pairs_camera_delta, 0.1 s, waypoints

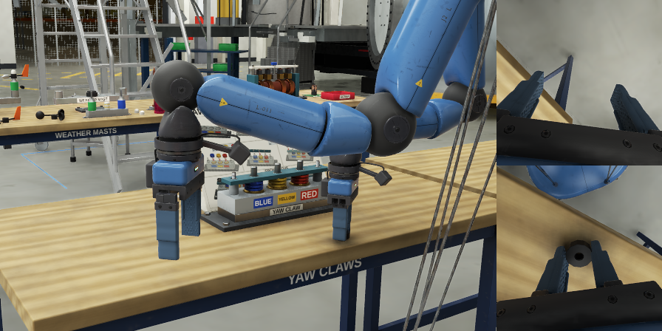R 203 143 1372, -1 98 22, -33 21 -92, 34. L -100 108 932, -1 97 22, -21 22 -95, 94. Base. Camera 463, 1 -97 -22

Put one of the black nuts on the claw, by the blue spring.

R: position x=-31 y=-41 z=+5 rotation rx=+0.0 ry=-0.3 rz=-0.3 grip=-34 | L: position x=+0 y=+0 z=+0 | base forward=+0 left=+0 turn_left=+0.0
